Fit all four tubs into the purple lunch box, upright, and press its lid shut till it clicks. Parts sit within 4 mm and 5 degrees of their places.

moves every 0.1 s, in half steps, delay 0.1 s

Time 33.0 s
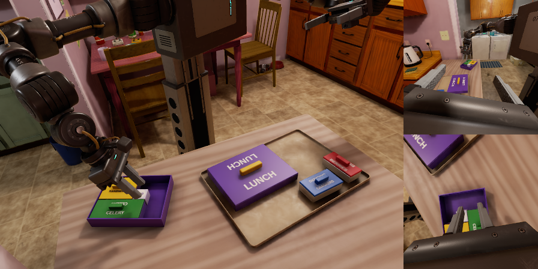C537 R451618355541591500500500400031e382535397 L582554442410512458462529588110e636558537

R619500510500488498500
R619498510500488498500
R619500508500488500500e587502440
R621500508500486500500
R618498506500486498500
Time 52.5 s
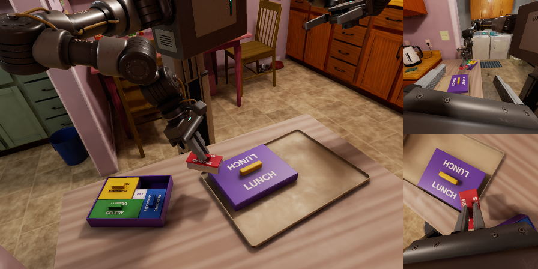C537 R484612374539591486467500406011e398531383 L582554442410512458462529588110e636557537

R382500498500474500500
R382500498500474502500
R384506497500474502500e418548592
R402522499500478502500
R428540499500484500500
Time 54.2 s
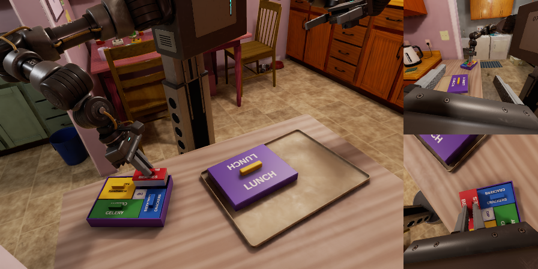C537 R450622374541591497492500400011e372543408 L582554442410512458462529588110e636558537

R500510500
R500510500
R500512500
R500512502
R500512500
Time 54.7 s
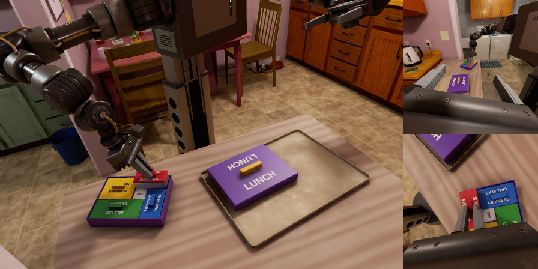C537 R450624374541591497492500400011e373542408 L582554442410512458462529588110e636558537

R500512500
R500512500
R500510500
R500510500
R500512500
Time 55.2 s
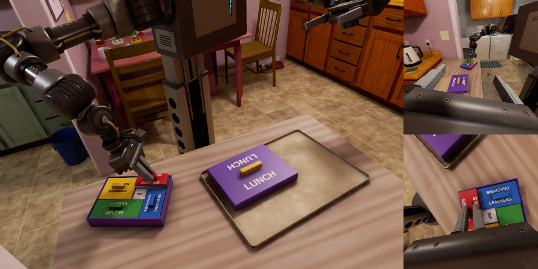C537 R450627374541591497492500400011e373542407 L582554442410512458462529588110e636558537

R500512502e504492494
R500512502e504492494
R500512500e504492494
R500512500e504494494
hold
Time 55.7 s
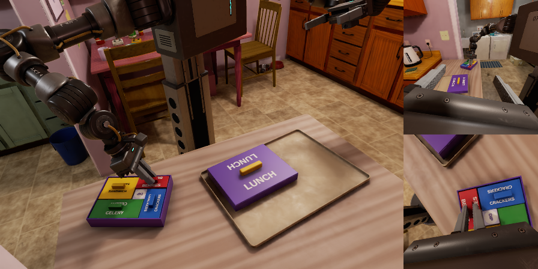C537 R450631374541591497492500400011e374541406 L582554442410512458462529588110e636558537

R500498500
hold
hold
hold
hold
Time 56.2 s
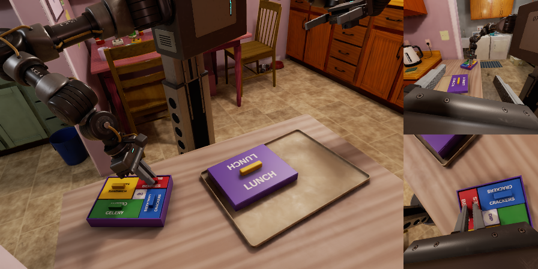C537 R450631374541591497492500400011e374540405 L581554442410512458462529588110e636557537

hold
R500500500500500500520
hold
hold
hold
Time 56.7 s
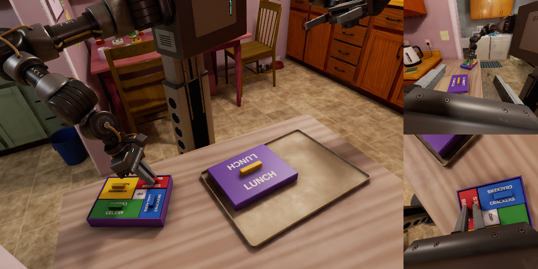C537 R450631374541591497492500400012e374540405 L582554442410512458462529588110e636557537

hold
hold
R500492500
R500472500
R510452502500498500500
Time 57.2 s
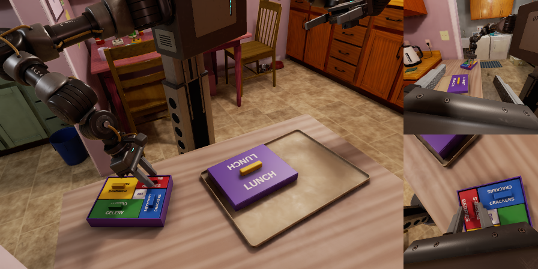C537 R450629374541591497492500400031e374540406 L582554442410512458462529588110e636557537

R528436503498494500500
R554444503500488502500
R582466506500482502500
R604488507500478502500
R610500507500478500500
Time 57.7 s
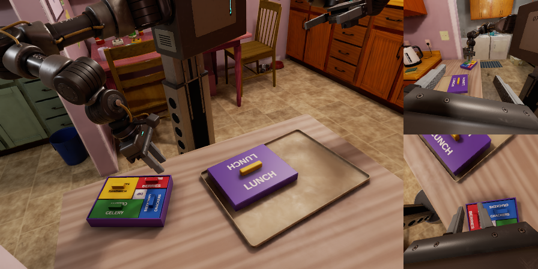C537 R462618375541591500502500400031e379538400 L581554442410512458462529588110e636557537

R611500509500476500500
R609500509500476500500e606470421 Le500500500
R611498509500476500500
R610498507500476500500
R608500507500476500500
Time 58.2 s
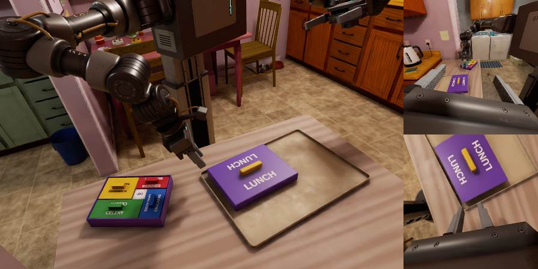C537 R490618377539592508522500402031e404531380 L581554442410512458462529588110e636557537

R611500509500476500500
R609502509500478500500
R605508509500478500500e617490472
R586512506498482500500
R558516503498486500500
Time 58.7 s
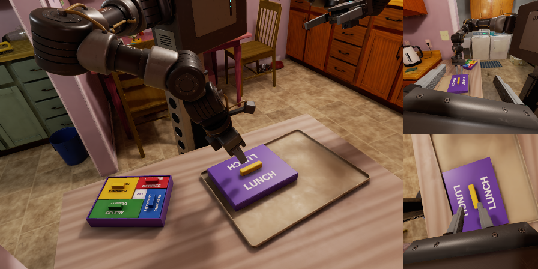C537 R518620379536592516542500409031e438528368 L582554442410512458462529588110e636557537

R532514502
hold
R500502500500500500500
hold
R500500500
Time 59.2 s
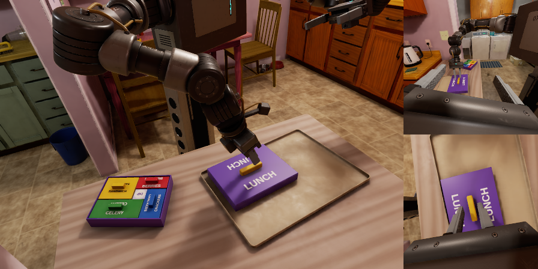C537 R522622379535592517545500411031e443529368 L581554442410512458462529588110e636557537

hold
hold
hold
R498524500
R500546500
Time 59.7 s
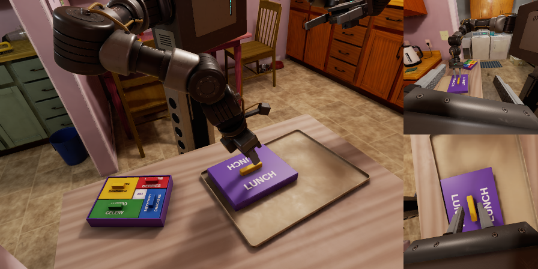C537 R523622379535592517545500411031e443529368 L582554442410512458462529588110e636557537

R500554500
R502542500
R500524500
hold
hold
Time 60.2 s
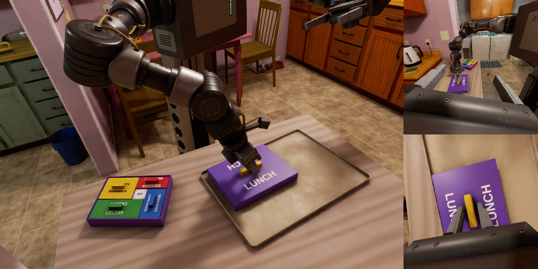C537 R523632379535592517545500411031e445535368 L582554442410512458462529588110e636557537

hold
hold
R500500500500500500469
hold
hold
hold
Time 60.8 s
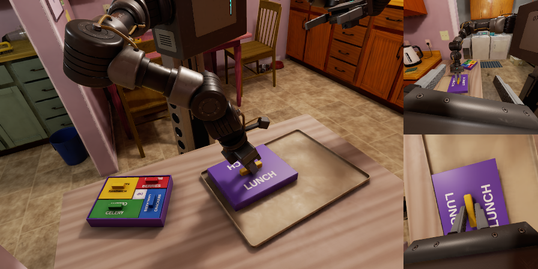C537 R523632379535592517545500411016e445535368 L582554442410512458462529588110e636557537

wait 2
R500496500
R500480500
R498458500
R494428500
R486410499500502500500
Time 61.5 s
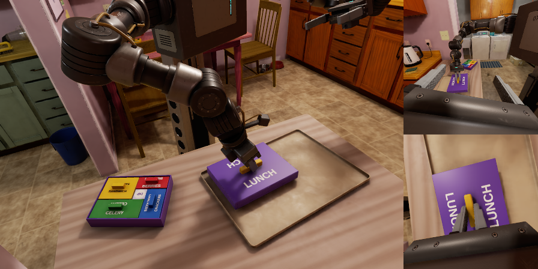C537 R522626379535592517545500411015e443531368 L582554442410512458462529588110e636557537

R458422492502508500500
R427452485502514500500e417476516
R401480481504518500500e395494523
R389494477504520498500e379506532
R383498475502520498500
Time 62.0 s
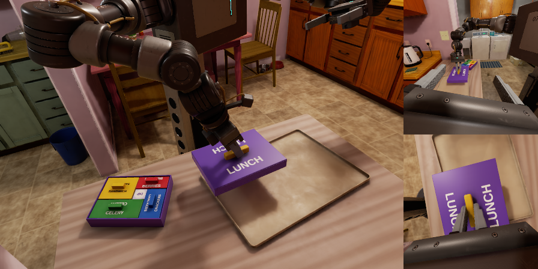C537 R510613376536592515537501407015e427525371 L582554442410512458462529588110e636558537

R383500477502520500500
R383500478502520500500
R385500477502522500500
R385500477502522500500
R385500477502520500500
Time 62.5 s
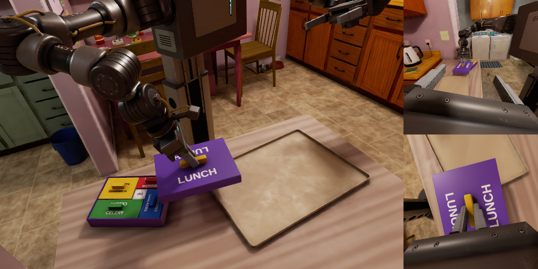C537 R481613370540591510520502402015e397531383 L582554442410512458462529588110e636558537

R383498475502520500500
R385500475502520500500
R385500475504522500500e439538571
R389502477502520500500e449536564
R405512480502518498500
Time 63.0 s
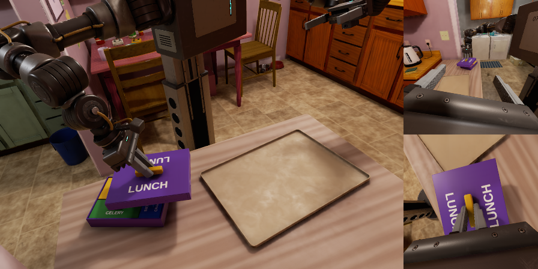C537 R452613364542591505502504400015e378539401 L582554442410512458462529588110e636558537

R427524485500514500500
R457530490
R486528495
R498518498
hold
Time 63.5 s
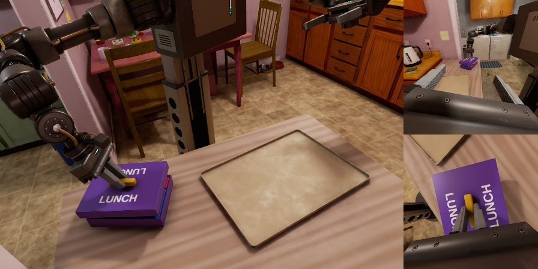C537 R436619361543590501493505400015e372543409 L581554442410512458462529588110e636557537

hold
hold
hold
hold
R502500500
R502504500
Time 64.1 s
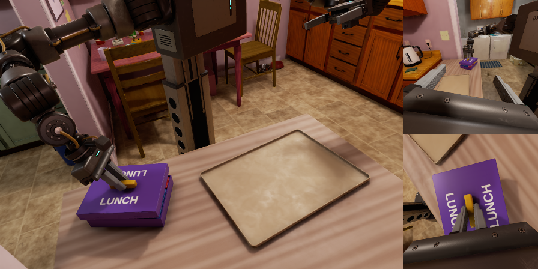C537 R436619361543590501493505400015e372543409 L582554442410512458462529588110e636557537

R500508502
R500510502
R500512500502502500500
R502510502
R504506506
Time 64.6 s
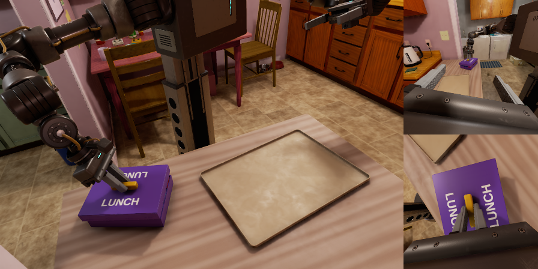C537 R436622361543590502492506400015e372543409 L581554442410512458462529588110e636557537

R508502508498500500500
R506504508496500502500
R504506506494498504500
R504508504494500506500
R504510504494500506500
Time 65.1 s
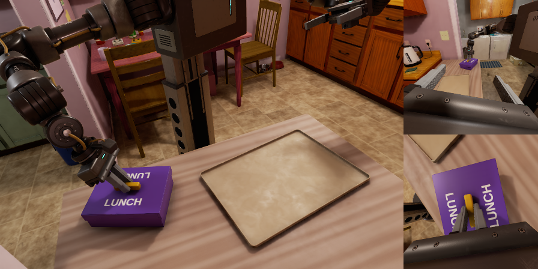C537 R438623363541591499492502400015e372543409 L581554442410512458462529588110e636557537

R504510504
R502512502
R502512502
R500500500500500500500
hold
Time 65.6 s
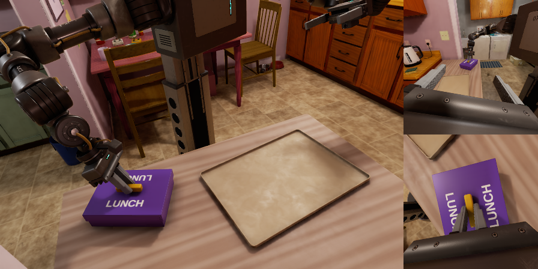C537 R438625363539592497492500400015e372542409 L581554442410512458462529588110e636557537

hold
hold
hold
hold
hold
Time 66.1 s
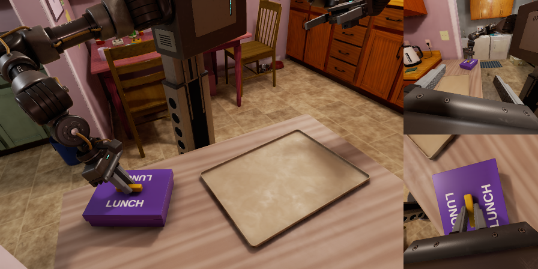C537 R438625363539592497492500400015e372542409 L581554442410512458462529588110e636557537

R502502500
R502508500
R502512502
R500516502
R500522502
R500524500
R500530500
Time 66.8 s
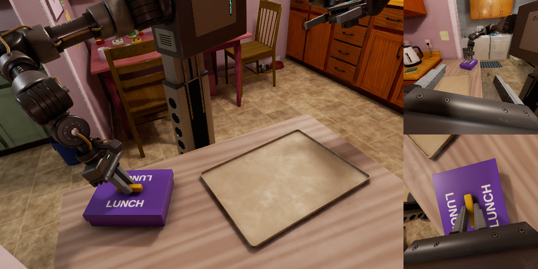C537 R438625363539592497492500400015e372542408 L582554443410512458462530588110e636557537

R500534500
R500504494 L500502492
hold
hold
hold
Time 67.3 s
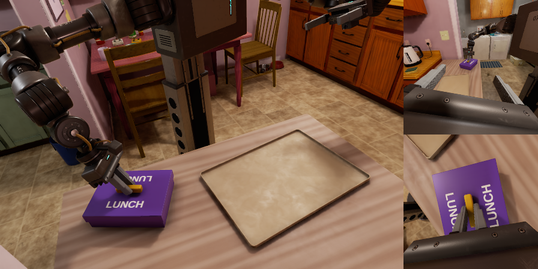C537 R438625362539592497492500400015e372542408 L582555442410512458462529588110e636558537

hold
hold
hold
R500502500
R500496500
R500494500
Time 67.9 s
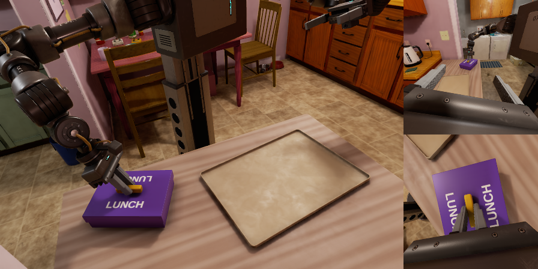C537 R438625362539592497492500400015e373542408 L582554442410512458462529588110e636557537

hold
R500500502
R500500502
hold
hold
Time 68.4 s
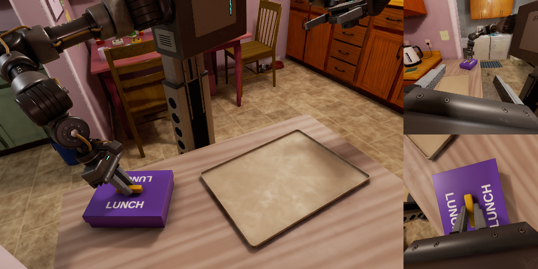C537 R438625362539592497492500400015e373542408 L582554442410512458462529588110e636557537

hold
hold
R498500500500500500522
hold
hold
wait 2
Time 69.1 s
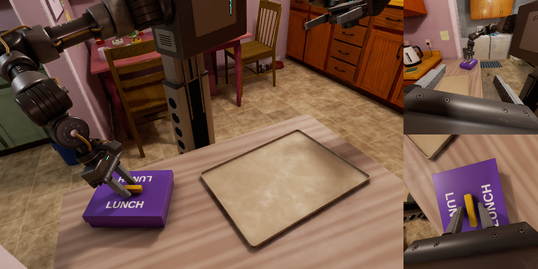C537 R438625362539592497492500400037e372542408 L582554442410512458462529588110e636557537

hold
R500492502
R500478502
R500454508
R503426516
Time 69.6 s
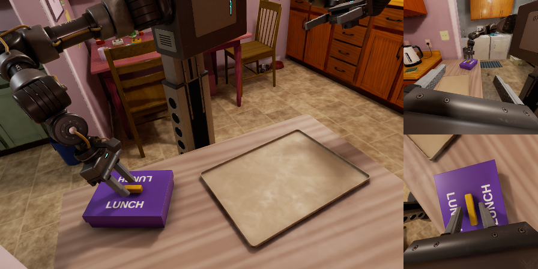C537 R438623362539592497492500400037e372542409 L582554442410512458462529588110e636557537

R505406530
R508398542e485486521
R506410544e485474521
R504436534e490474510
R503464522e494482504
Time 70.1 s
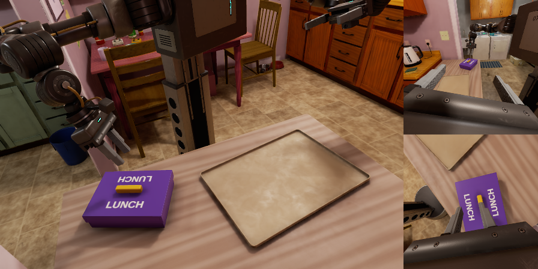C537 R439600371539592496492499400037e368538415 L582554442410512458462529588110e636557537

Re498490500
R500498502
hold
hold
hold
